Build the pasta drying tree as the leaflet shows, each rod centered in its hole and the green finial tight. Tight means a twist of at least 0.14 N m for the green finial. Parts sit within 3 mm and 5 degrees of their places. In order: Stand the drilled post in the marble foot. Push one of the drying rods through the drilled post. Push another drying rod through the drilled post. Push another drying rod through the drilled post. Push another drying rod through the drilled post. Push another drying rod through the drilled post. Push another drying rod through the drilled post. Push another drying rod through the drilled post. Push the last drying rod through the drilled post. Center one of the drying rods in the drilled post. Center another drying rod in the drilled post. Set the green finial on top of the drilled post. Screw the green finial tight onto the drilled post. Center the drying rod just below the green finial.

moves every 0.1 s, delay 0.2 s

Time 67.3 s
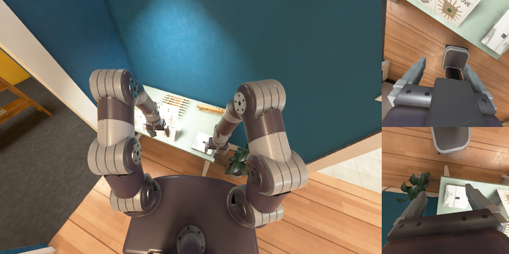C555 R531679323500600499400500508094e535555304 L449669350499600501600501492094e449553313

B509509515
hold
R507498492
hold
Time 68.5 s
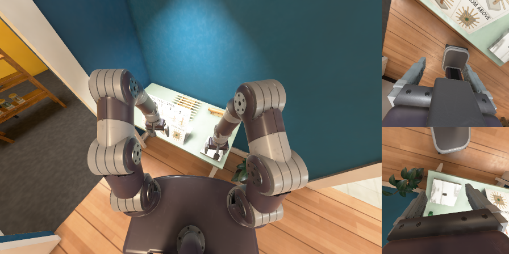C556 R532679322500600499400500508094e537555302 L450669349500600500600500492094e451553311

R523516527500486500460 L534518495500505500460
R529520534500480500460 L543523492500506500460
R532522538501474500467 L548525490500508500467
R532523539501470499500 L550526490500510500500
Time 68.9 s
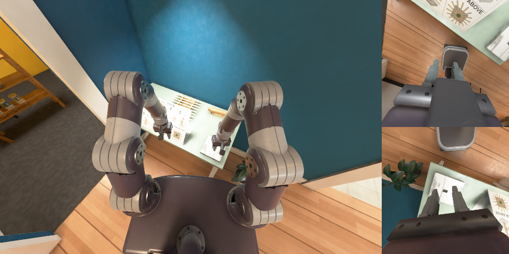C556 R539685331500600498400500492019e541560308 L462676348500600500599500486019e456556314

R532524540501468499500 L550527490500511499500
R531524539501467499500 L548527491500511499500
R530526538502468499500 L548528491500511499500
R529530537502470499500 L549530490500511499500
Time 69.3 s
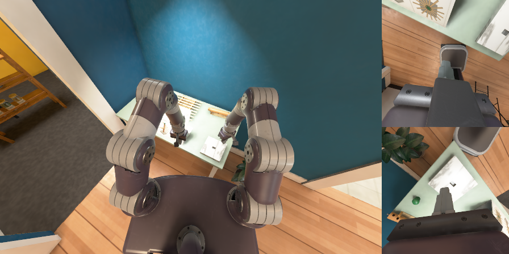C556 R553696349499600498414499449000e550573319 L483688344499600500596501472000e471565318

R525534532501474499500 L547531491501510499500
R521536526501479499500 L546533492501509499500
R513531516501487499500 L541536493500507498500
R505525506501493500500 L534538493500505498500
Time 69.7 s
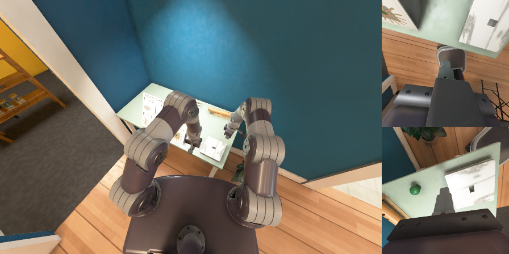C556 R563709363500600499440499420000e558591327 L502700340499600500591501458000e488578318

R500514501 L520532495
R499506499 L508525497
R498501499501500499500 L502514499
L500506500
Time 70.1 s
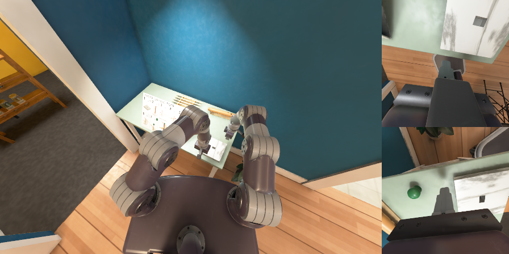C556 R567720367499600499451499413000e560603329 L516717337499600500587501451000e499594317

hold
L499500500500500500500
hold
hold
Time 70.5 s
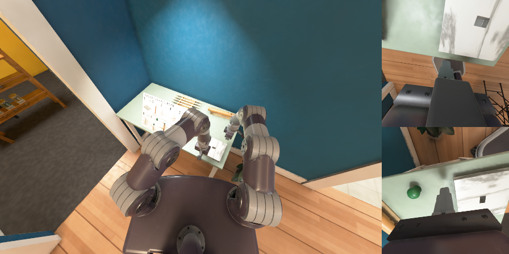C556 R567720367500600500451500413000e560604330 L517720337500600500587500451000e500598318

hold
hold
R499498499 L499498499
L498498498
R498498499
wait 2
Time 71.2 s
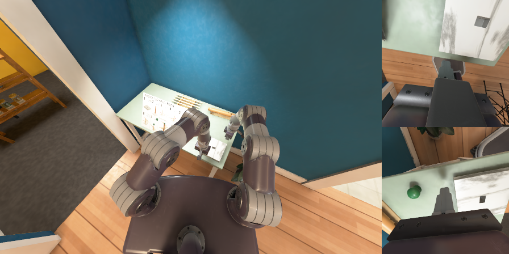C556 R567720367500600500451500413000e560604329 L517720337500600500587500451000e500597318

hold
R495505498 L502503497
R492513497 L505507495
R494518497 L504513497
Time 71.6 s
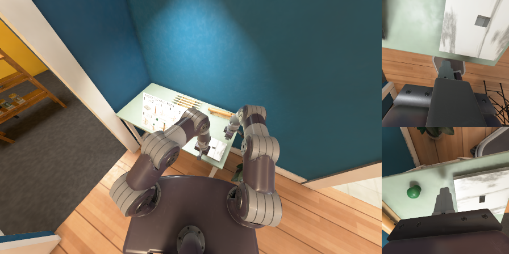C556 R566720367500600500451500413000e560604330 L517720337500600500587500451000e500597318

R497519499 L501518499
R499517499 L499518499
R499513499 L499514499
R498507497 L500507501
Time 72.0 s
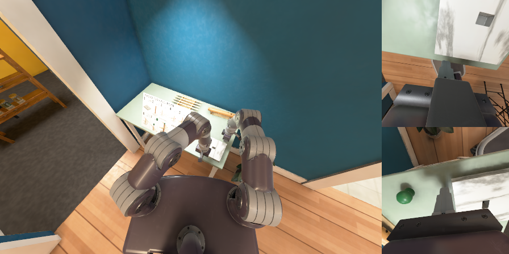C556 R564729367500600500451500413000e559610330 L518727336500600500587500452000e502603318

R497502496 L501502503
R497500495 L502500504
R497499495 L501500504
R499499494500503500500 L499499504500503500500
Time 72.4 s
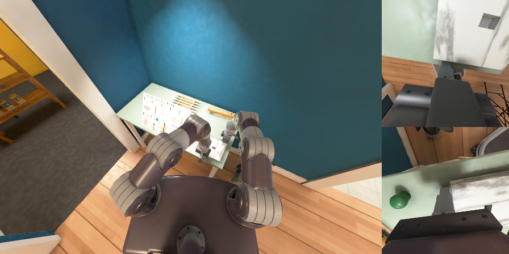C556 R564732366500600500451500413000e558614330 L519730337500600500587500451000e502607318

R501499493500506500500 L497499505500506500500
R503499490500509500500 L495499507500509500500
R503499486500512500500 L495499511501512499500
R503500484499513500500 L496499514501513499500
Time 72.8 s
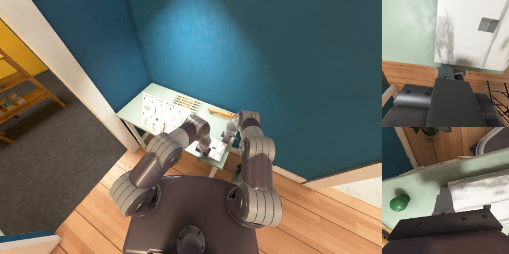C556 R564732364500600500448500415000e559613330 L519730339499600500585500448000e501608319

R501501482498514501500 L498498516501513499500
R500501482498514501500 L500498517501513499500
R499501481498514500500 L501497518502513499500
R498501480499514501500 L502497519502513498500
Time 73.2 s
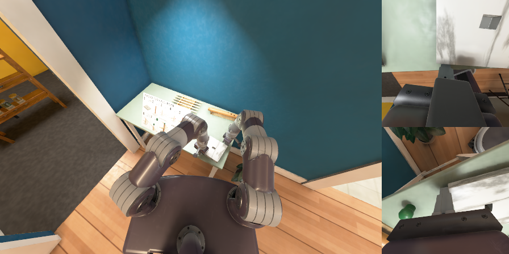C556 R566732360500600501432501426000e561611329 L516731343499600498574500432000e499609322

R496501480499514501500 L504497519502513498500
R495501481498514501500 L505496519503514498500
R494501481498514501500 L506497520503514498500
R494501481498514501500 L507496519502513498500
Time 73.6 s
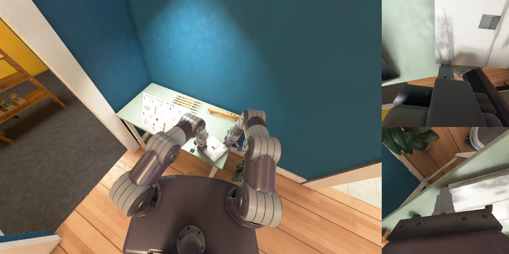C556 R567731355501600502419502441000e562609328 L514731348498600497559499419000e496611324

R493501483498514501500 L508496519502513498500
R492501483499514501500 L509497518502514498500
R491501483499514501500 L510497518502513498500
R491502485499512501500 L510496516502511497500
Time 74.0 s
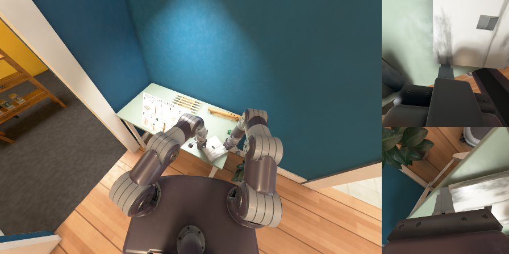C556 R567731349501600501408501461000e563607328 L514731355498600498539499408000e495613326

R492502488499508501500 L509496511502508498500
R492501492499505502500 L508496507502505498500
hold
hold
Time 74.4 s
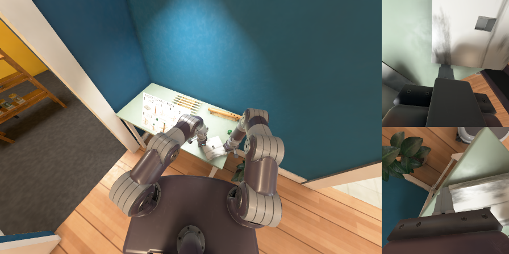C556 R566731344501600501404501474000e562606327 L515731359498600499526499403000e494616327

R495501498
hold
hold
R496499499 L504497500
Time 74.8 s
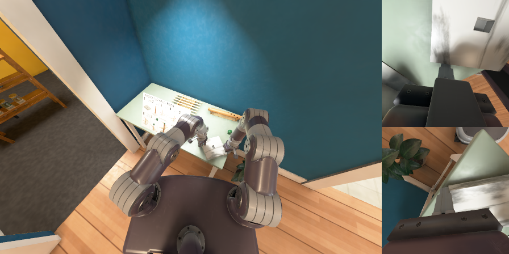C556 R566731344500600500403500475000e562606327 L516731360499600499525500403000e494616327

R498490499 L502488500
R502479501500500500500 L499477499
R507471502500497500500 L495469497
R511469501499493501500 L493466496
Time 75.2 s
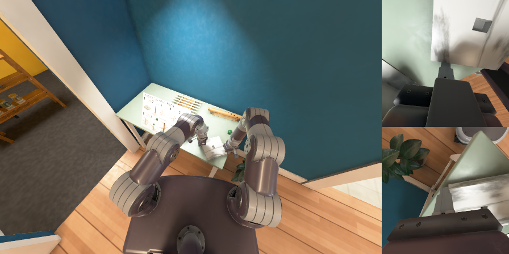C556 R566729343500600500403500475000e562604326 L516728359499600500525500403000e494614326

R516472502499488503500 L493459497
R520477504500486505500 L495452498
R520482505501485507500 L497448498
R519486505502484508500 L498446498
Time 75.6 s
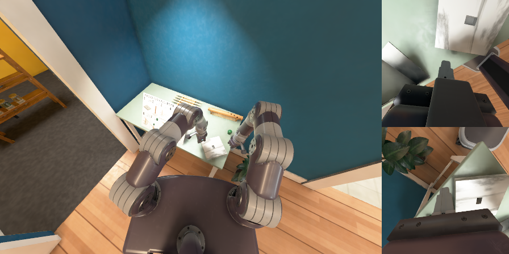C556 R572716345497600500408497462000e567593324 L514711359500600501525501403000e492598326

R517490506505483508500 L498446499
R516492506507483509500 L499446499
R516494506509483508500 L499446499
R517495506512482508500 L500446499
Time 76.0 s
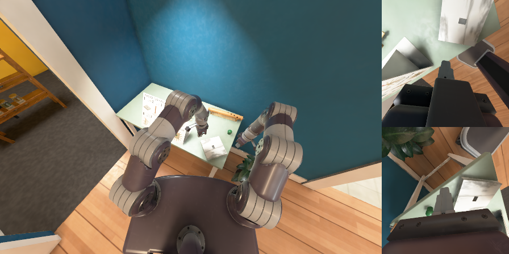C556 R580711348484599503421488440000e576591319 L513688359500600501525501403000e488579321

R519496505514482507500 L500447499
R522496505516482506500 L500449500
R527497504518482505500 L500459500
R531498503520483504500 L500472499
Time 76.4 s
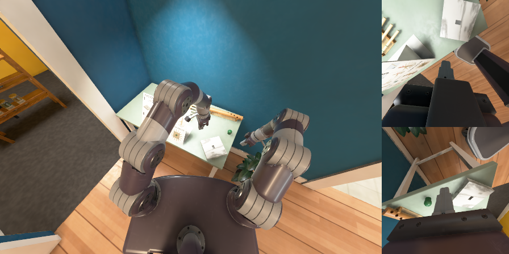C556 R587710351471595513438491422000e586594314 L513667359500600501525501403000e484564314

R529500499516487502500 L499485499
R523501497511491500500
R512500498
R503499499502499499500
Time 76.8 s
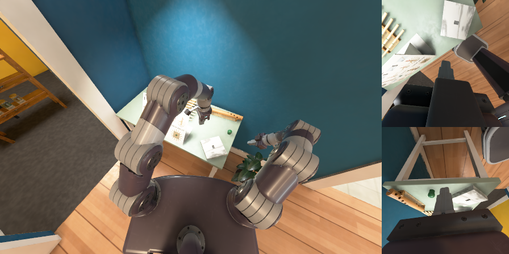C556 R601709353459586530460513409000e596602306 L513654359500600500525500403000e481558310

R499499499
R499499499500500500500 L499499499
R499499499
hold
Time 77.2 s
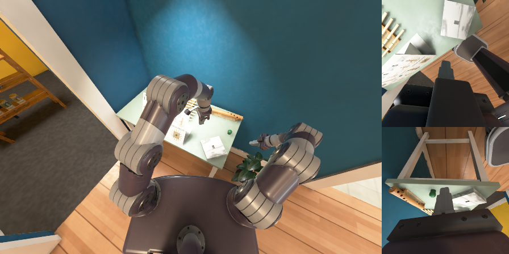C556 R604710352459585532463516409000e599604304 L513654359500600500525500403000e482558310

B501501500
B506507500
B514519500
B523531500
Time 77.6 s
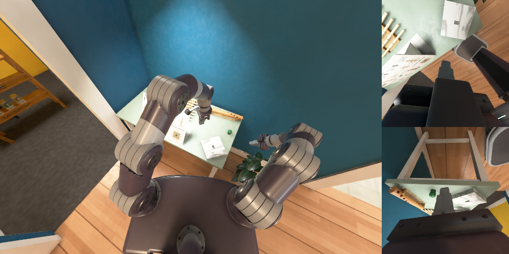C556 R603710353459585532463516409000e598604305 L513654359500600500525500403000e481559310

B529538500
B531541500
B528537500
B522529500
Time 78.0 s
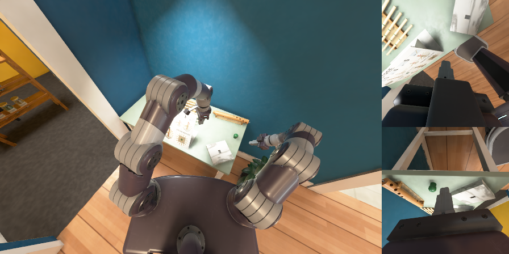C556 R603709353459586532463516409000e600603303 L512654359500600500525500403000e483558309

B513516500
B506505500
B509500500
B520501500
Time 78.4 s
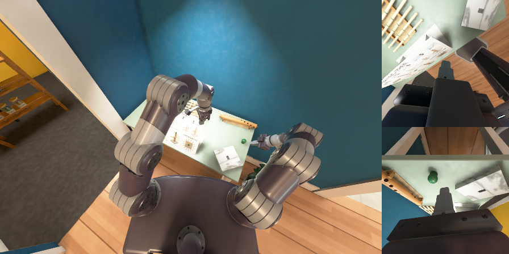C556 R605709351459586531463516409000e601604302 L514655358500600500525500403000e484558308

B532503499
B542505500
B550506500
B554506500
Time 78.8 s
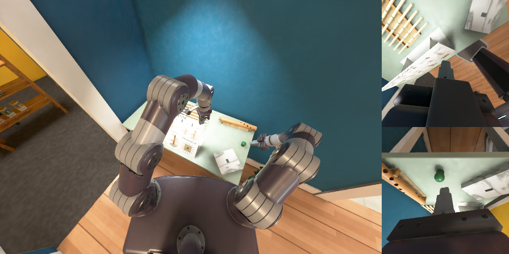C555 R603709354459585532463516409000e598604304 L513654360500600501525501403000e481559310

B556505500
B556505500
B554506500
B549505500
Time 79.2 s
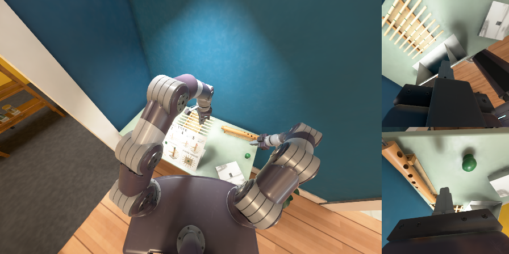C556 R604710352459585531463516409000e599604301 L513654359500600500525500403000e482559307

B542504500
B533504500
B522503500
B511501500
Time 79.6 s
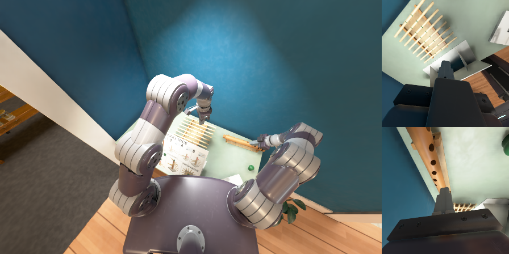C556 R604710351459586531463515409000e599603301 L513655358500600500525500403000e482558306

hold
hold
hold
hold
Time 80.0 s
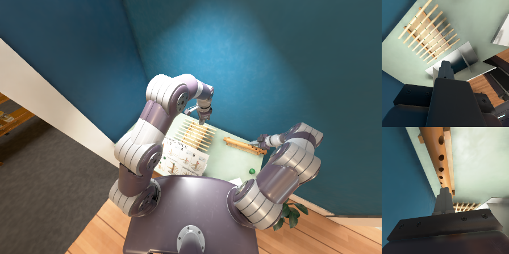C556 R604710351459585531463516409000e599603303 L513654358500600500525500403000e482558308

hold
hold
hold
hold
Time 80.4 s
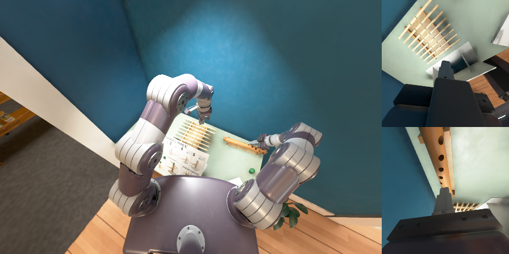C556 R604710352459585531463516409000e599604304 L513654359500600500525500403000e482559310

R505500493500500500540 L487499495
R510504490500501500540 L473500492
R504510495500501499540 L460500488
R496515502500500499521 L450500483
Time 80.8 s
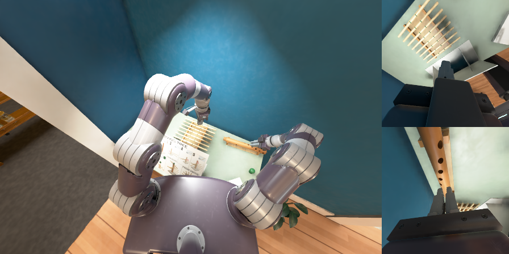C556 R605710351459585532462516409024e599604304 L509654358500600500525500403000e480558310

R494512503 L444500481500501500500
R497505501 L443501480
R499500500 L444503478500502501500
L445505478
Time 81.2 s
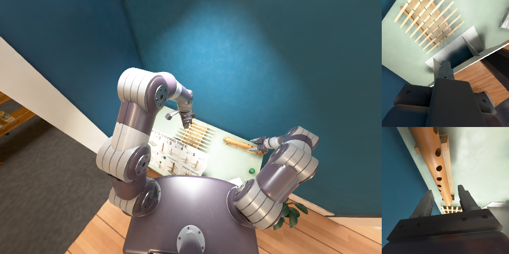C556 R605716351459586531462516409060e600609304 L488655351501600500524500403000e470551305

L445509480499502501500
L444513482499502501500
R499499500 L446519484500502501500
L448524486500502501500
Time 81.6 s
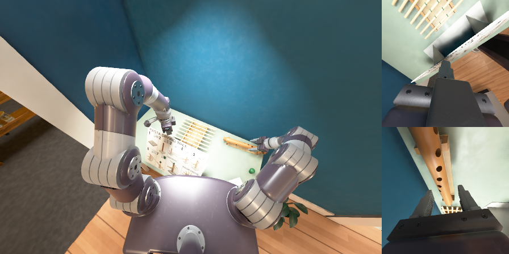C556 R605716351459586532462516409060e600610305 L466658344501600500522500402000e458546300

L449529489500502501500
L451533492500502501500
L453535494500502501500
L454537496
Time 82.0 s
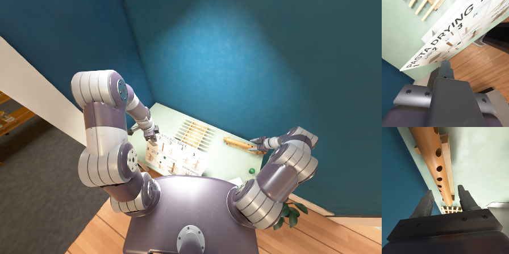C556 R605716351459586532462516409060e600610304 L441670338501600500518500402000e446550304

L455538498
L458536499
L467528500501501501500
L477520500
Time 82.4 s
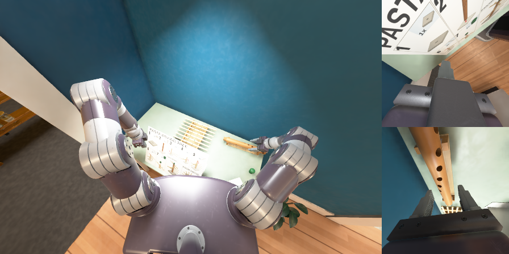C556 R605716351459586532462516409060e600610304 L424685337501600500517499401000e432562313

L488511499
L496503499
hold
hold
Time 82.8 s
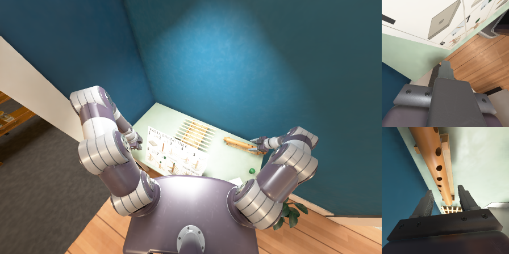C556 R605716351459586532462516409060e600610304 L413694337501600500516500401000e423571316

hold
hold
R495507506
R490515512
